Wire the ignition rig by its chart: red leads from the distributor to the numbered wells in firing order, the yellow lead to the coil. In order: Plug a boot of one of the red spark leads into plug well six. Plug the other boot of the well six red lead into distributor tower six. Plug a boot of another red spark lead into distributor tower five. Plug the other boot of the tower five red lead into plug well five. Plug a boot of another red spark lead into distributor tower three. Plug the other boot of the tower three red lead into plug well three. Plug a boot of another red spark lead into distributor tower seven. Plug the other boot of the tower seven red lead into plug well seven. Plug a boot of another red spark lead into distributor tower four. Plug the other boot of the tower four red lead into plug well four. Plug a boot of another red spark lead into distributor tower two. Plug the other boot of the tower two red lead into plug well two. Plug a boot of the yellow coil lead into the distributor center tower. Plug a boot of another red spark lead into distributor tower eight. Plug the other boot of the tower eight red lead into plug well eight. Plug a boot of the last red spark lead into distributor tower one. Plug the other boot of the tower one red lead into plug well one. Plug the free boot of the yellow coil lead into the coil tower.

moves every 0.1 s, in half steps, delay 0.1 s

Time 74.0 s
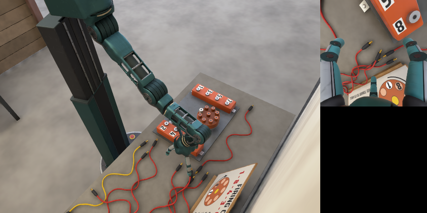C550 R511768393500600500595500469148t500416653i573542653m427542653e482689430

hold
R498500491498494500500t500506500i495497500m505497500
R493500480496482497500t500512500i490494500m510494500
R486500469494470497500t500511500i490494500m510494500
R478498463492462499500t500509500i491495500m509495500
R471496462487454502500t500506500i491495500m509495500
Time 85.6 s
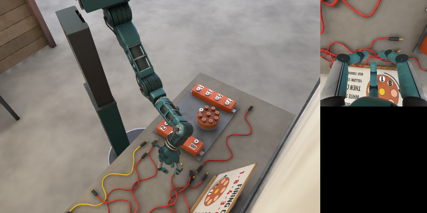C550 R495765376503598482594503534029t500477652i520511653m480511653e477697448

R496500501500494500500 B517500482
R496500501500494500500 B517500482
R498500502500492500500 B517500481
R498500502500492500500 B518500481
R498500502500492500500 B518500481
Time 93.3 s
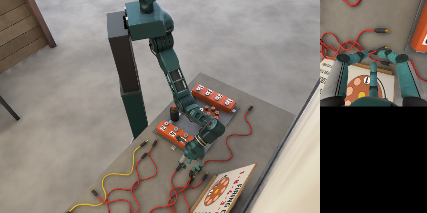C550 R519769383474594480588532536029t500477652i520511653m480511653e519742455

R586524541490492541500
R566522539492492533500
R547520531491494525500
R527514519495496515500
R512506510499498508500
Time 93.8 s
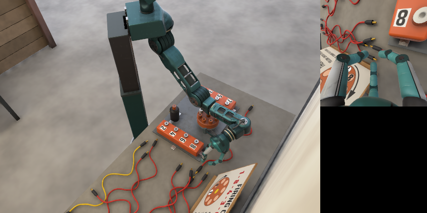C550 R539775392445578469568563537029t500477652i520511653m480511653e536738463

R505502505
hold
hold
hold
hold
R483516495t500501500i498499499m502499499
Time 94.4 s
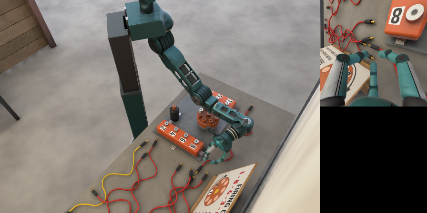C550 R540775394443575468566566537029t500477652i520511653m480511653e537737464

R468530488t500506498i491495496m509495496
R458540484t500501500i497499499m503499499
R458542484t500506498i492495497m508495497
R466540485498498500500t500499501i504502502m496502502
R480534488
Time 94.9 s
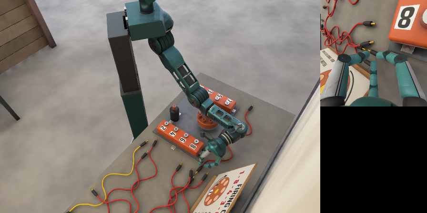C550 R533783391443576468566566537019t500480651i514508650m486508650e533740463

R490528490
R495518493500500498500
hold
R498506500
hold
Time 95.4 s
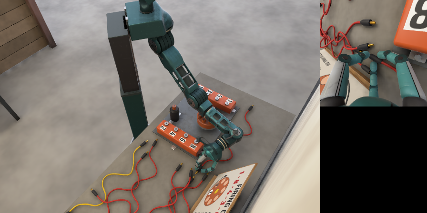C550 R530788388444576467566565537024t500479652i517510652m482510652e532740461

Ri502501501
R500506500
Ri503502501
Rt500507500i501500501m507496500
Rt500509500m519489489
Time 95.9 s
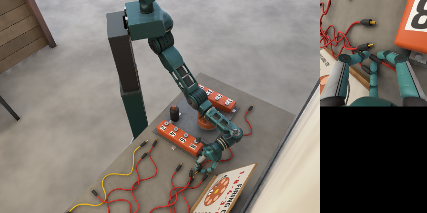C550 R530789388444576468566565538024t500480652i516509652m482510652e532740461

Rt500507500i487493496m519489489
Ri481489489m518489488
Rt500502500m518490487
Rt500503500
Rt500504500i483490489
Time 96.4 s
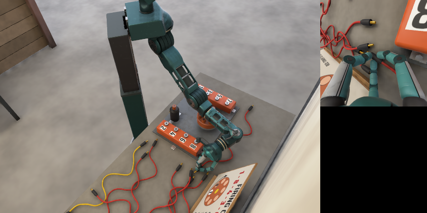C550 R529789388444576468566565538012t500487653i516509652m490506650e532740461

Rt500504499
Rt500504498
hold
hold
hold
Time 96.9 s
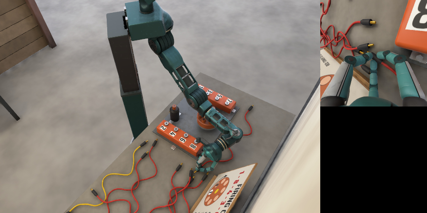C550 R529789388444576467566565538012t500488653i516509652m490506650e532740461

R502502502
R502498502
R502494502
R502488502
R500480502
R498478502
